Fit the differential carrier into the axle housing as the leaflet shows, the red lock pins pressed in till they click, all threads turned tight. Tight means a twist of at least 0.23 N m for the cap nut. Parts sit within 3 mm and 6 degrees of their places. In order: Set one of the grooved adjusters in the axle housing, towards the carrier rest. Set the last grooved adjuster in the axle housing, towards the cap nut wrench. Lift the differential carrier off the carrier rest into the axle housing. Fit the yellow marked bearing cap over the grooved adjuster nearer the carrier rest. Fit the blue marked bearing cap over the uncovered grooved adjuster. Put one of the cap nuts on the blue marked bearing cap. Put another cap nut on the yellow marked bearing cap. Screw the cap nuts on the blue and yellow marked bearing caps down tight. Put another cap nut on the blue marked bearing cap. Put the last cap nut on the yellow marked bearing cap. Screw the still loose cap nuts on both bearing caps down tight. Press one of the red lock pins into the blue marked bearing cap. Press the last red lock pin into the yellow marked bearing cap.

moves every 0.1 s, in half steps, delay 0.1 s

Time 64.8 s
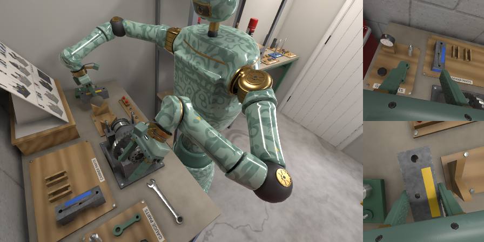C543 R391645449521597515557500418050e425570493 L470612310442570459442500582061e561593295

R540380445e504438493
R558406426e500450478
R569422412e498456461
R574430405e498452451
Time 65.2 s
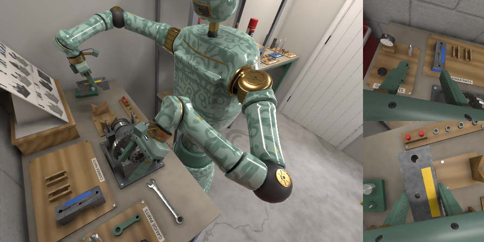C543 R401627435521597515557501418050e425560489 L470612310442570459442500582061e561593295

R579436404e499452443
R583438405e501456437
R586448407e503460433
R590458410498498500500e506460428
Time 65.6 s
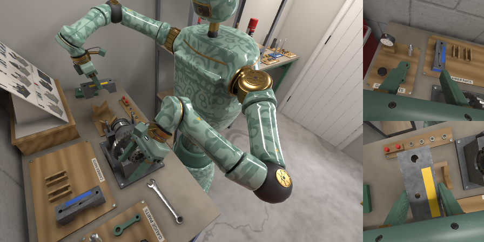C543 R417617416521597515557501418050e425552477 L470612310442570459442500582061e561593295

R593468415e508468430
R592474419e511472427
R581480431500500498500e512478431
R564482446e511484445
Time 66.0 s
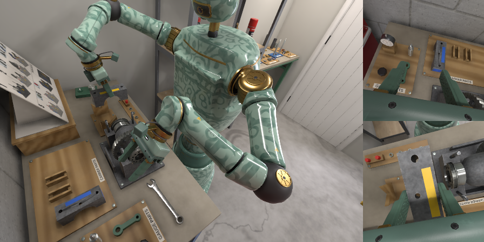C543 R435615400521597515557501418050e426547463 L470612310442570459442500582061e561593295

R542484466e509488465
R519486486e505494487
Re503494495
hold
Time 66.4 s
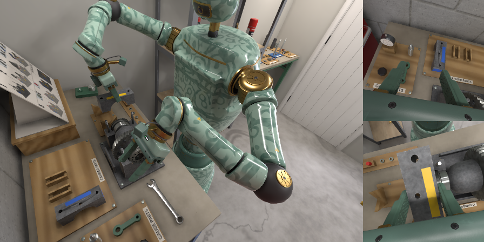C543 R440615396521597515557500418050e427546458 L470612310442570459442500582061e561593295

hold
hold
hold
R504486501
hold
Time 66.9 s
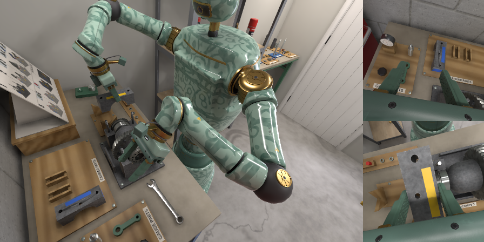C543 R440614395521597515557500418050e427546458 L470612310442570459442500582061e561593295

hold
hold
R511492478
R519496457
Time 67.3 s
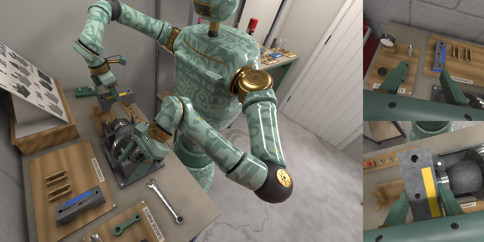C543 R440614395521597515557500418050e427546458 L470612310442570459442500582061e561593295

R523500446
R521500449498500502500
R514506470
R506510491500500500500
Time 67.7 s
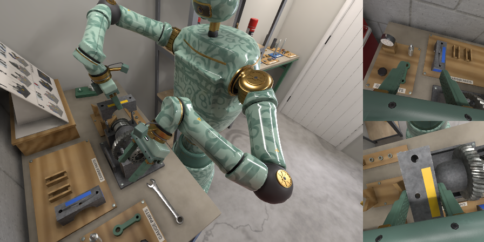C543 R445617384520597514557500418050e429548447 L470612310442570459442500582061e561593295

R502510502
R500506500
R502506500
R504506501
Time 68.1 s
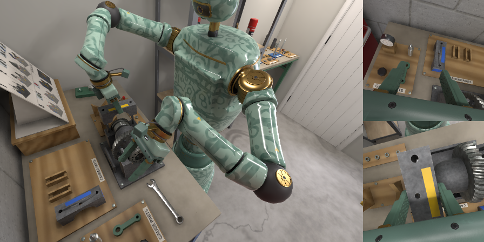C543 R444622384521597515557500418050e429550446 L470612310442570459442500582061e561593295

hold
R502492502
hold
hold
R502510500
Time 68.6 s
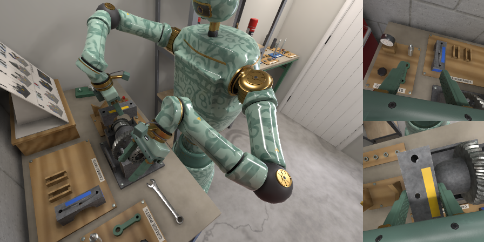C543 R444623384520597515557500418050e428551446 L470612310442570459442500582061e561593295

R502534500
R502550500
R502546500
R502538500
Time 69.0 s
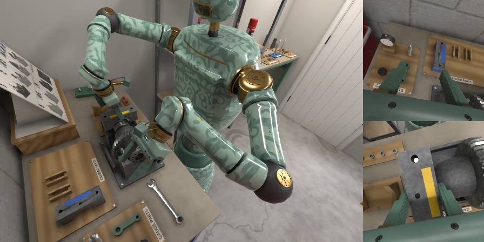C543 R444633384520597515558500418050e427558445 L470612310442570459442500582061e561593295

R502530502
R502514500
hold
hold
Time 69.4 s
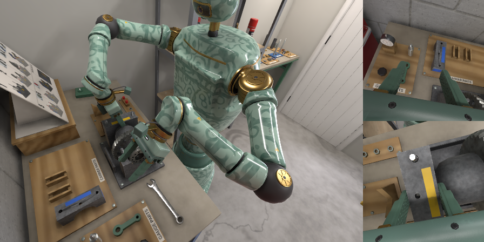C543 R444639384520597515557500418050e427561444 L470612310442570459442500582061e561593295

hold
R500488500
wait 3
R502498500500500500510 L475524501500500498503
R502494500 L447554501503500496500
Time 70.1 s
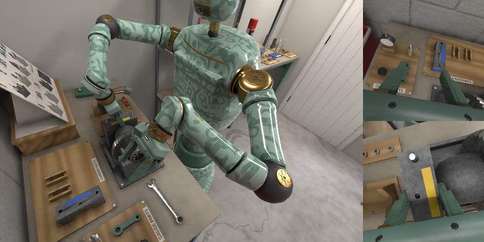C543 R444639384520597515558500418050e427561444 L470613310442570459442500582061e560594295

R506468499 L424580501506500493500
R504440503500498500500 L414590499506500493500
R502430513500492500500 L410592502506500493500
R499442524500480500500 L409590504503500495500
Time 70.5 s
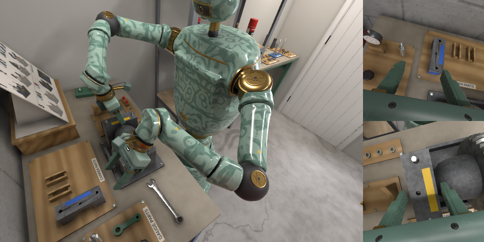C543 R445630384520597515558500419060e427555446 L453629309446575462442500582064e546603301

R495462534500450500500 L416584503503500495500
R494482538500422502500 L426576503503500495500
R494498540498406502500 L443558501503500496500
R494508540498404502500 L459542502502500498500
